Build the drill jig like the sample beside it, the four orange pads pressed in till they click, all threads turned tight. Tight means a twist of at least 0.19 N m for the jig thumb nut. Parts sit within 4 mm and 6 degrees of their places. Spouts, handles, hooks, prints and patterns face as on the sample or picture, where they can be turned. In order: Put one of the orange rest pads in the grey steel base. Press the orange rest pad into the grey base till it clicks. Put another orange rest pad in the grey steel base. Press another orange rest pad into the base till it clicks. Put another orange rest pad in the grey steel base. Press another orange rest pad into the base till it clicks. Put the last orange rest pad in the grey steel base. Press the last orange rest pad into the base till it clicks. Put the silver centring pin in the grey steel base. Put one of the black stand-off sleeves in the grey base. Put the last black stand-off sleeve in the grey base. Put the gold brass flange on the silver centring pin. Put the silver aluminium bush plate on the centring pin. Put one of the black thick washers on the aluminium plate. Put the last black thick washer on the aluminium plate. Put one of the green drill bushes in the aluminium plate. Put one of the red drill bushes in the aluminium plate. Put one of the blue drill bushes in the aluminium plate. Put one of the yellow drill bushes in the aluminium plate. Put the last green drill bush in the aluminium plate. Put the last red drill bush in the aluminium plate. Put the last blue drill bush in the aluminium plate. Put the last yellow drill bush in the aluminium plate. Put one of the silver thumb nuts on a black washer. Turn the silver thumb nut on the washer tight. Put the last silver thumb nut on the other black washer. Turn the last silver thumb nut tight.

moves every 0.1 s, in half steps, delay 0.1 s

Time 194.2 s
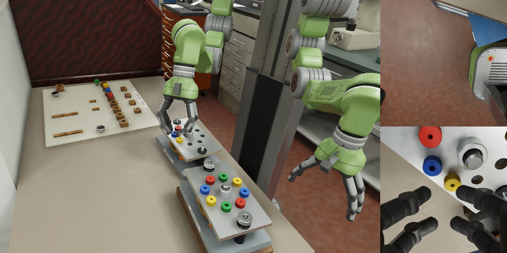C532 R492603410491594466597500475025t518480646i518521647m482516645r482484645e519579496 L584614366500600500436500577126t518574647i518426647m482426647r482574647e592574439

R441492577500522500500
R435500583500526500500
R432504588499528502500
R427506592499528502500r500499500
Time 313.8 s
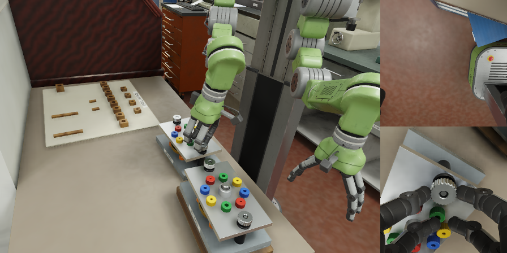C532 R509607402484598510449500414023t519481647i518520646m482513644r482488645e526566471 L584614366500600500436500577126t518574647i518426647m482426647r482574647e592574439

R502498508500540500500t500499500i500500499m500498499r500502499
R497498501500466500500t500499500i500501500m500499499r500501499
R494498494500402500500t500498500i500502500m500502500r500498500
R496498491500378500500t500497500i500503500m500503500r500497500
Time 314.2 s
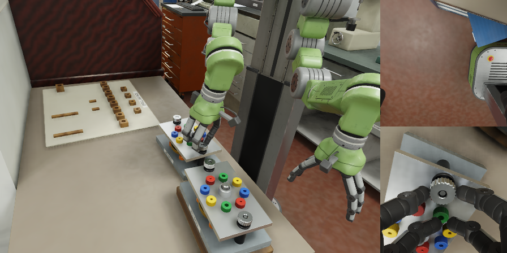C532 R509607402484598510448500415026t519479647i518521646m482511643r482490643e525565470 L584614366500600500436500577126t518574647i518426647m482426647r482574647e592574439

R500498488500374500500t500497500i500504500m500504500r500496500
R502498488500374500500t500499500
R504498489498376499500i500501500m500505501r500495501
R506498490498376499500i500499500m500507502r500493502
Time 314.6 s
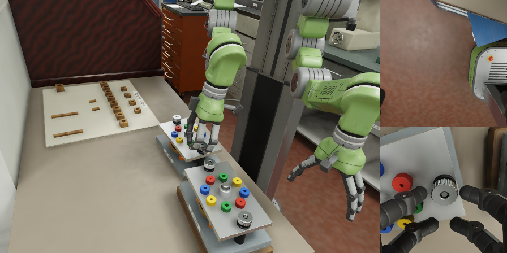C532 R509607399482598494534501406033t519476647i518525646m482514643r482486643e526570475 L584614366500600500436500577126t518574647i518426647m482426647r482574647e592574439

R509500492500376500500i500499500m500508502r500492502
R513498493500376500500m500506502r500493502
R515498497500376500500t500499500m500504501
R515498502500376500500r500497501
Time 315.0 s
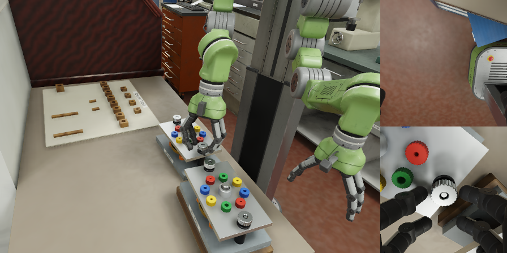C532 R511607396494598482594500466032t519476647i518524646m482522646r482478646e525573479 L584614366500600500436500577126t518574647i518426647m482426647r482574647e592574439

R516498504500376500500m500502501
R514498508500376500500
R513498510498376499500
R512498511498376499500
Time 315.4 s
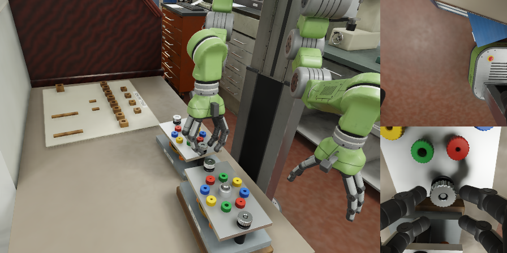C532 R514607397509598484586500551032t519475647i518524646m482524647r482476646e522571479 L584614366500600500436500577126t518574647i518426647m482426647r482574647e592574439

R510498515500374500500
R508498518500374500500
R504498518500376500500
R499498518500376500500
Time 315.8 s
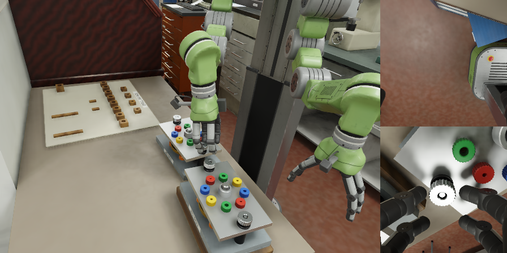C532 R517607400519598498515500599033t519475647i518524646m482524647r482476646e520564476 L584614366500600500436500577126t518574647i518426647m482426647r482574647e592574439

R496498519500374500500
R495498518498374499500
R491498516498376499500
R488498514500376500500
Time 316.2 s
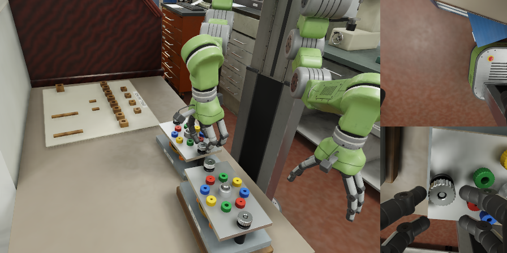C532 R516607403514598513433500574033t519475647i518524646m482524647r482476646e520554471 L584614366500600500436500577126t518574647i518426647m482426647r482574647e592574439

R487498511500374500500t500505500i500496500m500495500r500504500
R485496506500374500500
R491496504t500505500i500496500m500495500r500504500
R503498504499518502500t500501499i500499499m500498499
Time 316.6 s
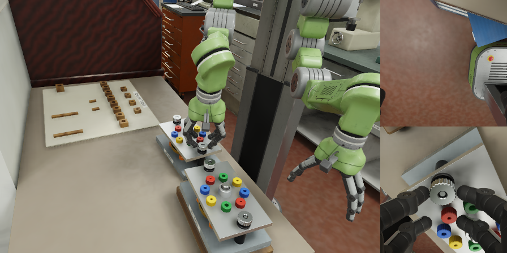C532 R512607404500598520400500497026t519479647i518521646m482521647r482479646e522545469 L584614366500600500436500577126t518574647i518426647m482426647r482574647e592574439

R510500503499588502500t500505498i500493498m500492497r500507498
R512500500498614499500t500510496i500485495m500485494r500514495
R511498497498618499500t500513495i500482493m500483493r500517493
R510498494500618500500t500513495i500484494
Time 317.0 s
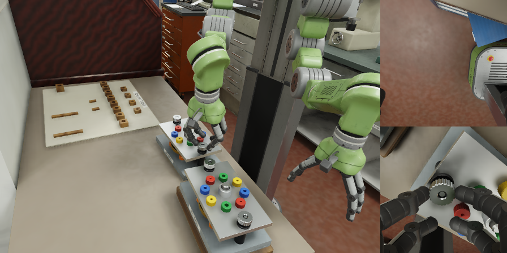C532 R515607404510598516415500552023t519480646i518518645m482511643r482488644e521549470 L584614366500600500436500577126t518574647i518426647m482426647r482574647e592574439

R509498492500618500500t500516495i500483494m500492498r500508497
R506498490500618500500t500514496i500484495m500495499r500505499
R501498489500618500500t500513496i500485495m500496499r500504499
R499498490500618500500t500511497i500487496m500499500r500501500
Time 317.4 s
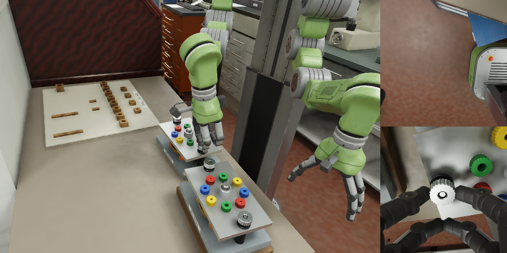C532 R517607401519598504482500598022t518480647i518518646m482506642r482493642e520558473 L584614366500600500436500577126t518574647i518426647m482426647r482574647e592574439

R496500491500616500500t500508497i500491497m500503501r500498501
R494498490499618502500t500506498i500494498m500505502r500495502
R491500492499618502500t500505498i500496499m500507502r500494502
R490500494500618500500t500504498i500497499m500507502r500493502
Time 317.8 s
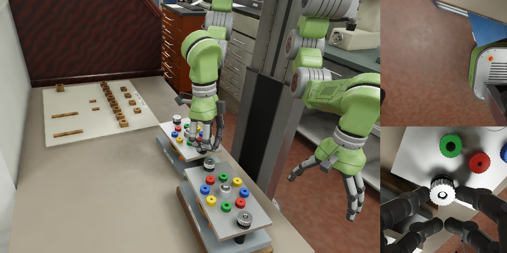C532 R516607398515598489560500580023t518480647i518519646m482509643r482490644e520567477 L584614366500600500436500577126t518574647i518426647m482426647r482574647e592574439

R486500497500618500500t501503499i500498500m500506502r500494502
R485500498500618500500t501504499i500496499m500502501r500498501
R485498503499618502500t501508498i500491497m500496499r500504499
R485500506499616502500t500509497i499487495m500492497r500508497
